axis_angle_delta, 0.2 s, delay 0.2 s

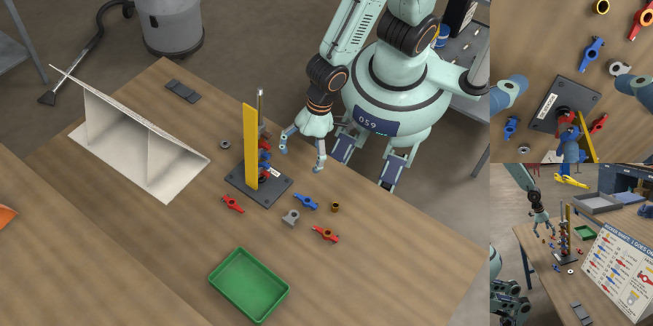R 336 -85 146, 19 -2 -98, 97 -13 20, 97, tips 0 -56 147, 49 28 147, -49 28 147. Base. Camera 1076 217 1171, -49 -33 -80, -53 85 -2

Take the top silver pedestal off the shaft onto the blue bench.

position: -1.4 -4.1 8.2; rotation: -0.15 -0.99 0.00 10.7; gripper: 9.8; thumb: 0.0 0.0 0.0; index: 0.1 0.0 0.0; middle: 0.0 0.0 0.0
base: 0.0 0.0 0.0
